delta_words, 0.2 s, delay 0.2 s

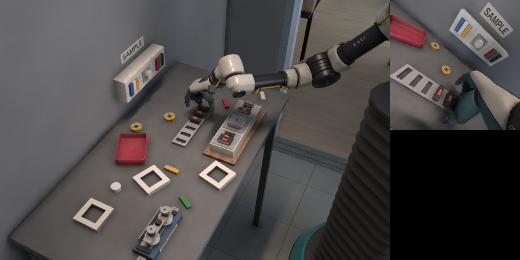R 16 989 1178, 0 100 0, -89 0 46, 55, tips 15 -1 124, 15 94 126, 6 44 74, -10 40 66, -21 39 59. Base. Camera 1042, 0 68 73, 100 0 0

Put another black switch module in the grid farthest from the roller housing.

R down 12 away 1 tipaway 0 close 19t500514500i500488500m500500500r500500500l500500500 B500500500
